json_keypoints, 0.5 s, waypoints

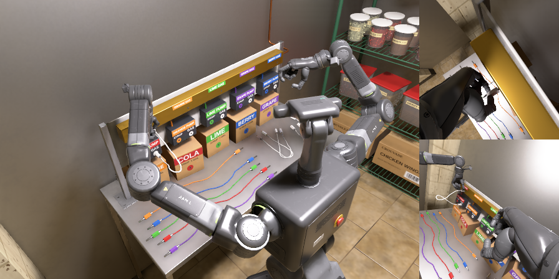R 333 -308 459, 21 42 -88, 78 47 41, 17, tips 16 24 107, 17 70 108, 6 43 74, -10 40 66, -22 39 59. L 583 164 350, 16 -65 -75, -7 -76 64, 3, tips 18 -33 107, 18 -57 108, 6 -45 63, -10 -43 56, -22 -42 51. Base. Camera -321 581 1103, 61 -46 -64, -64 -76 -6
{"right": {"points": [308.3, -358.7, 564.8, 318.2, -316.6, 451.3, 347.6, -299.1, 466.5], "thumb": [16.4, 24.2, 106.6], "index": [16.9, 70.0, 107.6], "middle": [6.5, 43.3, 74.3], "ring": [-9.8, 40.0, 66.0], "little": [-21.5, 39.5, 59.2]}, "left": {"points": [563.7, 241.3, 439.1, 582.6, 155.2, 356.9, 584.3, 172.5, 342.4], "thumb": [18.0, -33.1, 107.3], "index": [18.4, -56.9, 108.2], "middle": [6.2, -44.7, 62.6], "ring": [-10.1, -42.8, 56.2], "little": [-21.8, -41.7, 51.0]}, "base": [0.0, 0.0, 0.000]}

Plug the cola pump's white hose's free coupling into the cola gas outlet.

{"right": {"points": [312.1, -359.2, 563.7, 321.8, -317.0, 450.2, 351.3, -299.4, 465.5], "thumb": [16.3, 23.9, 105.7], "index": [16.8, 70.4, 107.5], "middle": [6.5, 43.3, 74.4], "ring": [-9.8, 40.0, 66.1], "little": [-21.3, 39.4, 58.9]}, "left": {"points": [562.7, 240.7, 438.3, 579.7, 155.2, 355.2, 581.0, 170.4, 342.2], "thumb": [20.9, -49.4, 97.9], "index": [21.7, -42.4, 99.0], "middle": [6.2, -44.7, 62.5], "ring": [-10.2, -43.4, 55.5], "little": [-21.3, -41.0, 51.1]}, "base": [0.1, -0.1, 0.000]}
